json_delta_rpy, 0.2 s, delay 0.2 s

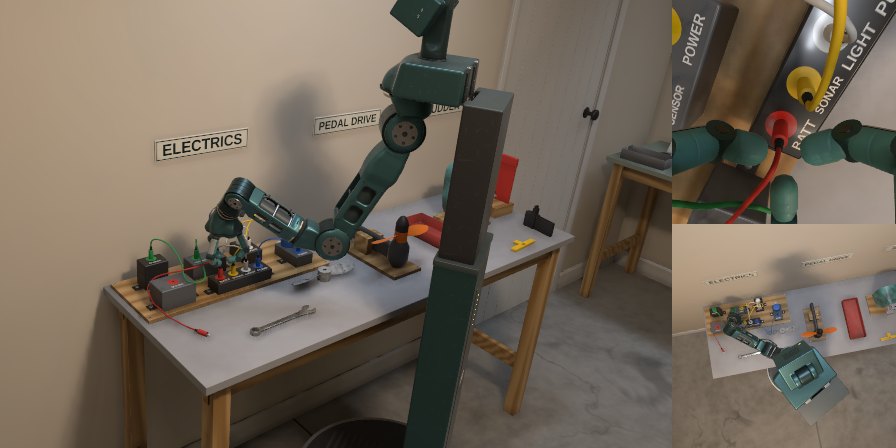R 501 109 891, 2 0 -100, -85 53 -2, 25, tips 0 -21 136, 18 10 137, -18 10 137. Base. Camera -291 1584 1773, 28 -87 -41, -93 -35 9

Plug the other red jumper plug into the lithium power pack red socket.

{"arm": {"position": {"x": -1.6, "y": -13.9, "z": 39.0}, "rotation": {"roll": 1.1, "pitch": -3.1, "yaw": -1.9}}}
